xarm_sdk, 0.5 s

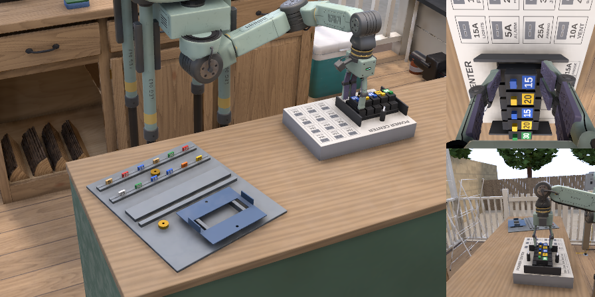R 565 368 974, 1 0 -100, -100 0 -1, 57. Base. Camera 2031 -745 2005, -75 34 -56, 41 91 2
arm.set_servo_cartesian([565.4, 367.6, 973.7, -179.6, 0.2, -89.9])
arm.set_gripper_position(407)
base.move(0.0, 0.0, 0.0)

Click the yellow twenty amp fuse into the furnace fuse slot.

arm.set_servo_cartesian([564.4, 329.1, 1016.9, -179.5, 0.2, -88.8])
arm.set_gripper_position(123)
base.move(-0.1, 0.1, 0.0)
